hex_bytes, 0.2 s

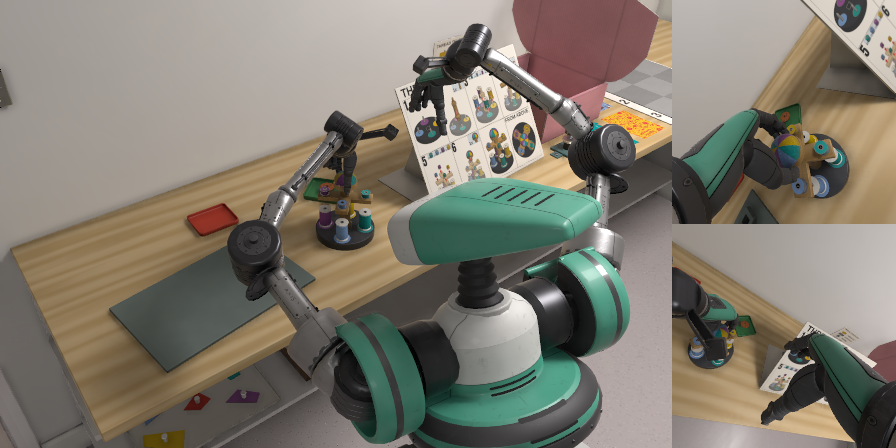R 194 638 1211, 0 100 0, -42 0 91, 96, tips 15 -12 123, 21 106 124, 4 106 125, -13 107 122, -28 104 102. L 16 808 1227, 1 100 1, 12 0 -99, 49, tips 15 -15 124, 24 -78 125, 6 -78 125, -10 -43 56, -22 -42 51. Base. Camera 960, 0 61 80, 100 1 0

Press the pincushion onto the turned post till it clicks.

8008008008008008000008008008008008008008008008008008008008008008007FE8017DF7F88007FFA257EE8E082680D78580F7F879681C800800800800800800800800800
